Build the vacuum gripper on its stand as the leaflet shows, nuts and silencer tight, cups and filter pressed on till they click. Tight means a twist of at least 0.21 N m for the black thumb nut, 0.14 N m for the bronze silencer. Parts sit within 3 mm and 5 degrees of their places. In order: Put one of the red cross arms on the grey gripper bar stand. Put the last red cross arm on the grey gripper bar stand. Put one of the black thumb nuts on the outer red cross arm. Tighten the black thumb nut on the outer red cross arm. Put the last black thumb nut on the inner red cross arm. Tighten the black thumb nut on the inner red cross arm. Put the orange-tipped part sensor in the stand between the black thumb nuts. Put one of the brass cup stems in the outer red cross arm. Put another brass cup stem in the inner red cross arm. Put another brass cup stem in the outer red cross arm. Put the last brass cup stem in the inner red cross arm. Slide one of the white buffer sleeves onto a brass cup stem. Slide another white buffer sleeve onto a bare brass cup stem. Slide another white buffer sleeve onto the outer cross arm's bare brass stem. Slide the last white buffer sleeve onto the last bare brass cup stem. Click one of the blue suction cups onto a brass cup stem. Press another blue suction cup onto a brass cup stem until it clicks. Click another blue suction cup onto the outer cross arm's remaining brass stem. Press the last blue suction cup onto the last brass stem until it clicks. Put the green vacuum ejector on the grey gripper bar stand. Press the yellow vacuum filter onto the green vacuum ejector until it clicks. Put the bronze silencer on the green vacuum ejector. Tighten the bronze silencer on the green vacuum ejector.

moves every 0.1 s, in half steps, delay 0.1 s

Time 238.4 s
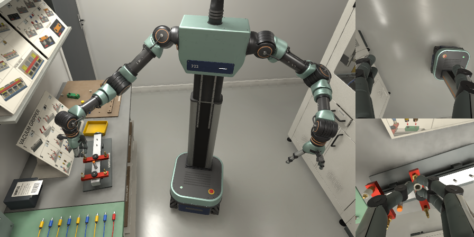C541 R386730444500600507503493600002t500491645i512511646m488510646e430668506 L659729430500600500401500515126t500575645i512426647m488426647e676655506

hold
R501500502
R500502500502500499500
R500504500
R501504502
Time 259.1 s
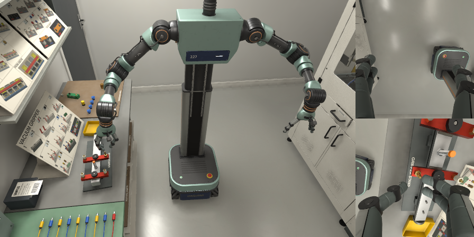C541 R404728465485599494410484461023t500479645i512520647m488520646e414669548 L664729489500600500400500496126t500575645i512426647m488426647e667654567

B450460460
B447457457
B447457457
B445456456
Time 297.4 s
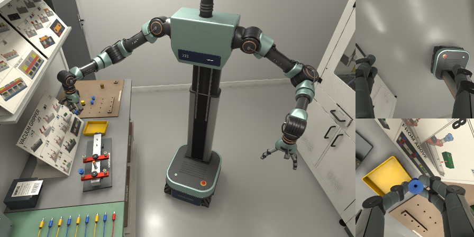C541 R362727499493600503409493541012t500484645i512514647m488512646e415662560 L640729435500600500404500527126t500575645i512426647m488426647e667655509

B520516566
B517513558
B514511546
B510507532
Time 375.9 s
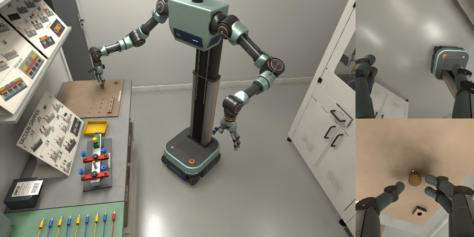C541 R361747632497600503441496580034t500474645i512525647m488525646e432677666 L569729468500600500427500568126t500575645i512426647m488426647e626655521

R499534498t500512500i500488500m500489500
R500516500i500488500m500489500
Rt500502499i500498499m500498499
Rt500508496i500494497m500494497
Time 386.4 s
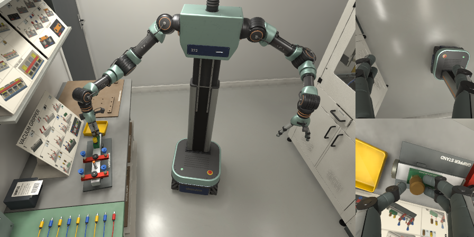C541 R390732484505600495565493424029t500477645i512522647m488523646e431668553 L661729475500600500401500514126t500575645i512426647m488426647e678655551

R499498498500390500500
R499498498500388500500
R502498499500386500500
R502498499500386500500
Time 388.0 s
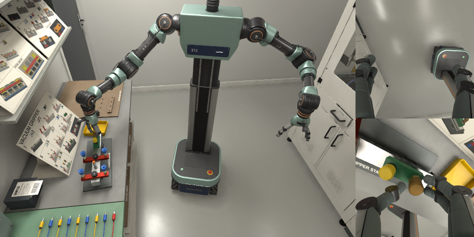C541 R391732483494600502412493547030t500476645i512523647m488523646e434671552 L661729475500600500401500514126t500575645i512426647m488426647e678655551

R501498504500380500500
R500498506500382500500
R500498506500382500500t500505500i500495500m500496500
R500500506499386498500
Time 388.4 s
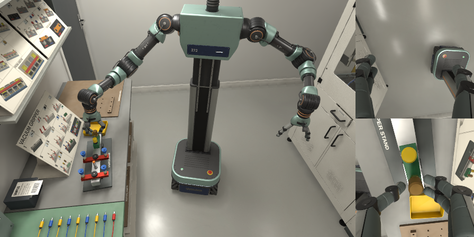C541 R391732484494600498404493472030t500476645i512523647m488523646e432671556 L661729475500600500401500514126t500575645i512426647m488426647e678655551

R498498504499406498500i500495500
R498498504500452500500t500505500i500495500m500496500
R501498502500508500500m500496500
R503498500500564500500t500500501i500499500
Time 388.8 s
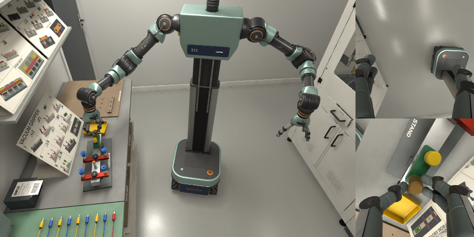C541 R391732484496600495428494431019t500482646i512518647m488518646e431671557 L661729475500600500401500514126t500575645i512426647m488426647e678655551

R502498499500600500500t500502499i500497499m500499500
R500498500500614500500t500507497i500494498m500497499
R500498500500616500500t500512495i500492497m500494498
R500498500500620500500t500512495i500492497m500493497
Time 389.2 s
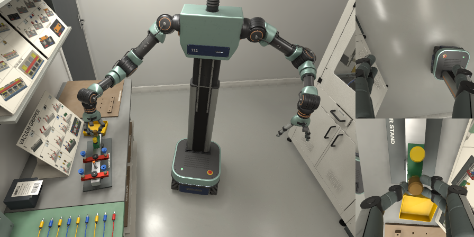C541 R392732483494600499400494502017t500483645i512516647m488517646e433671554 L661729475500600500401500514126t500575645i512426647m488426647e678655551

R500498500500620500500t500512496i500491497m500492498
R500498500501618502500m500492497
R497498500501618502500t500510496m500494498
R497498500500618500500t500511496i500491497m500493498
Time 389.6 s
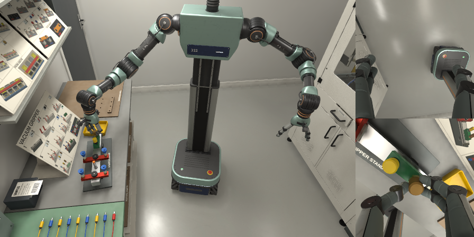C541 R391732483495600504430493571015t500483645i512516646m488516646e434670549 L661729475500600500401500514126t500575645i512426647m488426647e678655551

R497498503500618500500
R497498503500618500500
R497498503500618500500
R497498503500616500500
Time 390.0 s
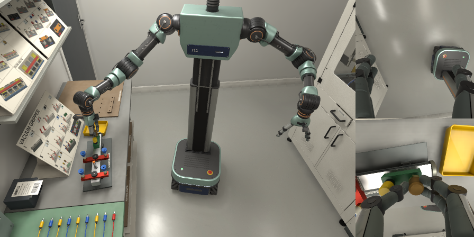C541 R391732483501600506520493598016t500483645i512516646m488516646e434668546 L661729475500600500401500514126t500575645i512426647m488426647e678655551

R495498504501620502500t500510496i500492497
R497498505501620502500t500511496i500491497m500492497
R498498504500616500500
R500498506500614500500
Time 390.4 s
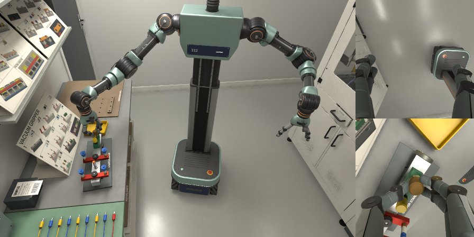C541 R390732483505600505582493557015t500483645i512516646m488516646e433667546 L661729475500600500401500514126t500575645i512426647m488426647e678654551

R500498506500616500500t500510496m500493497
R500498506500614500500t500511496m500492497
R500498506500610500500
R501498504500612500500
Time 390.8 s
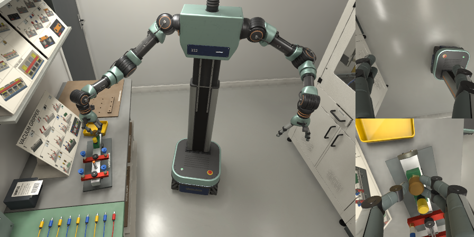C541 R390732483507600499597493477015t500483645i512516646m488516646e431668550 L661729475500600500401500514126t500575645i512426647m488426647e678655551

R502498506500612500500
R501498504500610500500
R501498504500608500500
R503498503500606500500
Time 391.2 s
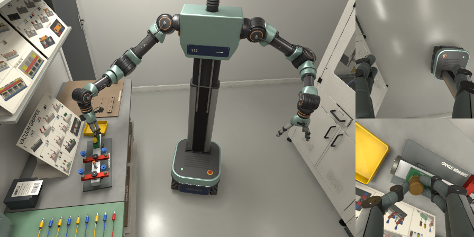C541 R391732484504600494542493410015t500483645i512516646m488516646e430669555 L661729475500600500401500514126t500575645i512426647m488426647e678655551

R503498503500610500500t500509497i500492498m500493498
R503498503500584500500t500505498i500496499m500497499
R503496503500542500500t500501500i500499500m500499500
Rt500499500i500501500m500501500
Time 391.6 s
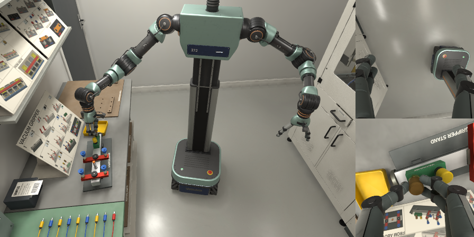C541 R391732484500600493487493401016t500483645i512516647m488517646e430670557 L661729475500600500401500514126t500575645i512426647m488426647e678655551

R500496503t500497500i500503500m500503500
Rt500496500i500504500m500504500
Rt500495500i500505500m500505500
Ri500505499m500503500
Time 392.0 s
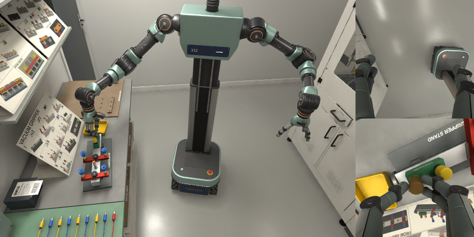C541 R391732484500600494485494401023t500480646i512520647m488520646e430670557 L661729475500600500401500514126t500575645i512426647m488426647e678655551

Rt500497500i500503500m500502500
R500498503500468500500
R498498501500426500500
R498498501499400498500
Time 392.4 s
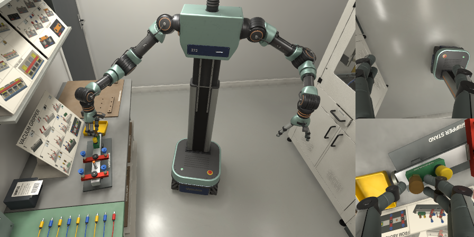C541 R391732484501600494501494400029t500476646i512523647m488522647e430669556 L661729475500600500401500514126t500575645i512426647m488426647e678655551

R498498501499392498500
R498498501500392500500
R499498498498390501500
R499500498498392501500
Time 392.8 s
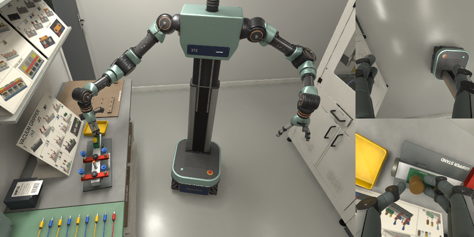C541 R390732484506600496572493430030t500476646i512523647m488522647e431668552 L661729475500600500401500514126t500575645i512426647m488426647e678655551

R500498500500390500500
R500498500500390500500
R502498499500386500500
R502498499500388500500
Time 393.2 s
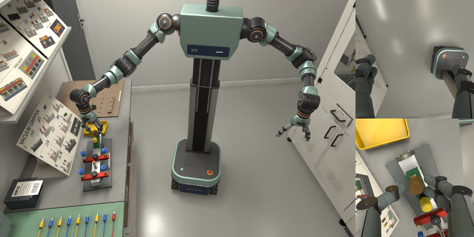C541 R390732483507600501600493504030t500476646i512523647m488522647e432667547 L661729475500600500401500514126t500575645i512426647m488426647e678655551

R501498502498386501500
R503498500498384501500
R504500502500382500500
R503498500500382500500
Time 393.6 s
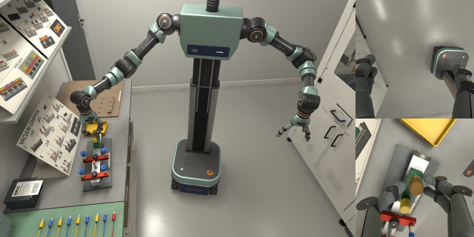C541 R391732483503600506554493584030t500476646i512523647m488522647e434667545 L661729475500600500401500514126t500575645i512426647m488426647e678655551

R503498500500380500500
R504498502500382500500
R503498503499380498500
R501498504499382498500
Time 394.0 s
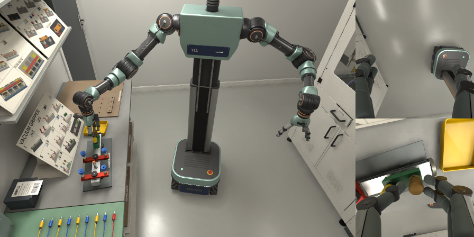C541 R391732483497600506469493595030t500476646i512523647m488522647e434669547 L661729475500600500401500514126t500575645i512426647m488426647e678655551

R501498504498384501500
R502498506498384501500
R502498506500382500500
R501500504499384498500
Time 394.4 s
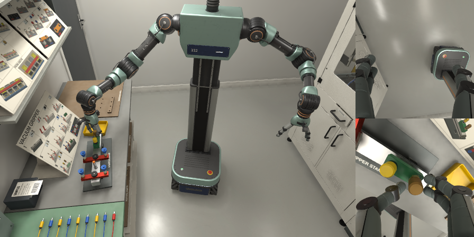C541 R391732483494600502413493548030t500476646i512523647m488522647e434671552 L661729475500600500401500514126t500575645i512426647m488426647e678655551

R501500504499380498500
R500498506500380500500t500504500i500496500m500497500
R500498506500384500500t500505500i500494500m500495500
R500498506500390500500t500505500
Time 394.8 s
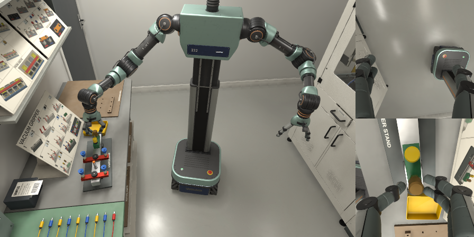C541 R391732484494600497407493464027t500477646i512522647m488522647e432671557 L661729475500600500401500514126t500575645i512426647m488426647e678655551

R498498504500424500500t500505500i500494500m500495500
R498498501500472500500t500502500i500498500m500499500
R501498502500532500500t500504498i500496498m500498499
R503498500500582500500t500508497i500494497m500496498
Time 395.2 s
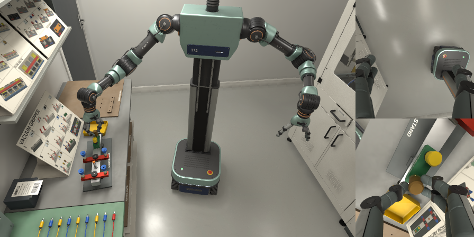C541 R391732484496600495429493430019t500481646i512518647m488517647e431671557 L661729475500600500401500514126t500575645i512426647m488426647e678655551

R502498499500608500500m500495498
R502498499500616500500t500508497i500493498m500494498
R502498499500616500500t500509497i500492498m500493498
R500498500500618500500t500510496i500491497m500492498
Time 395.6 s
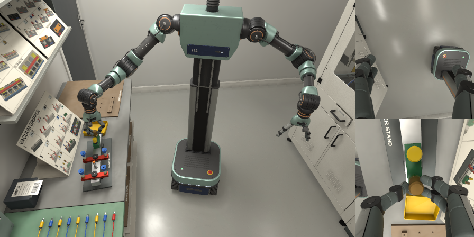C541 R392732483494600499400494501016t500483645i512517646m488516646e433671553 L661729475500600500401500514126t500575645i512426647m488426647e678655551

R497498500500618500500t500511496
R497498500500620500500
R497498500501618502500
R498498501501618502500
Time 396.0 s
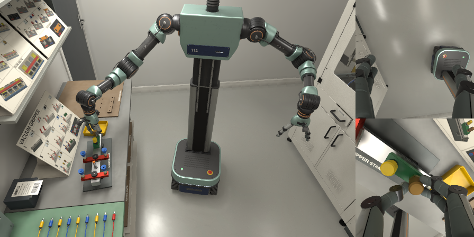C541 R391732483496600505446494584016t500483645i512516646m488516646e434670548 L661729475500600500401500514126t500575645i512426647m488426647e678655551

R498498501500616500500
R497498503500618500500
R495498504501616502500
R495498504501620502500
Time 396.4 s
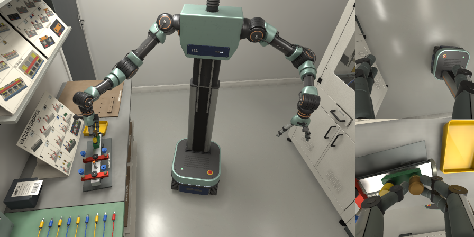C541 R391732483501600507519493598016t500483645i512516646m488516646e434668545 L661729475500600500401500514126t500575645i512426647m488426647e678654551

R497498505500618500500
R497498505500616500500
R498498507500616500500
R500498506501614502500
